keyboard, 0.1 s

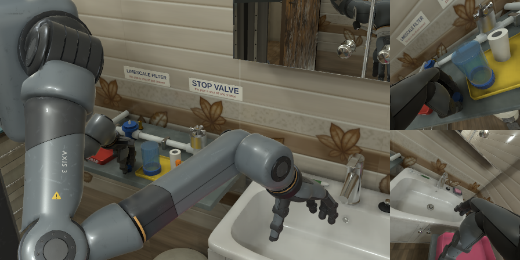R 172 603 715, 0 100 1, 82 -1 57, 96, tips 17 -13 122, 29 106 123, 6 107 125, -18 107 121. L -254 802 1250, 0 100 1, -24 1 -97, 18, tips 16 -29 124, 25 -66 125, 6 -62 125, -14 -43 56. Base. Camera 819, -2 48 88, 100 5 0

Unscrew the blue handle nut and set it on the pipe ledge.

L> r6 z4 thumb 0 1 0 index 0 -1 0 middle 0 -1 0
